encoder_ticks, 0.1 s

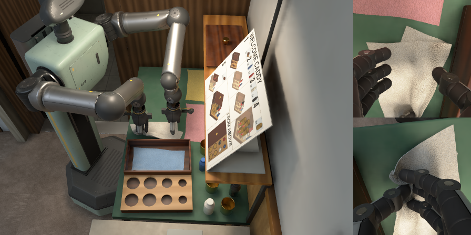R joints 105 0 -118 118 -58 2 91, 348 24 838, -1 0 -100, -39 92 0, 0, tips 0 -11 143, 23 -6 142, 0 7 148, -23 -2 144. L joints 108 19 -122 105 -62 11 -72, 490 94 870, -1 1 -100, 40 -91 -2, 53, tips 0 36 145, 23 -35 146, 0 -35 146, -23 -35 146. Torso joints 704. Base. Camera 908 -696 2065, -28 55 -78, 89 45 0
3245,2053,705,3386,1384,2066,3078,0,0,-11,143,23,-6,142,0,7,148,-23,-2,144,3281,2267,662,3248,1343,2168,1225,53,0,36,145,23,-35,146,0,-35,146,-23,-35,146,704,0,0,2048

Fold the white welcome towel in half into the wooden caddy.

3246,2053,705,3387,1384,2067,3078,0,0,2,137,23,-6,142,0,-7,142,-23,-5,143,3287,2242,652,3235,1306,2196,1226,55,0,37,145,23,-36,146,0,-36,146,-23,-36,146,704,0,0,2048
